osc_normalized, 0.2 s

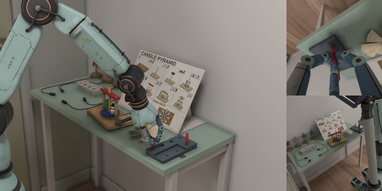R 420 -274 60, 33 -10 -94, 84 47 25, 8, tips 0 -13 148, 10 6 148, -9 5 148. Base. Camera -440 -1146 724, 63 68 -38, 74 -67 2

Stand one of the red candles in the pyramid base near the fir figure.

[0.000, 0.000, 0.000, 0.000, 0.000, 0.000, 1.00, 0.000, 0.061, -0.044, -0.078, -0.047, -0.061, 0.077, -0.044, -0.064, 0.000, 0.000, 0.000]
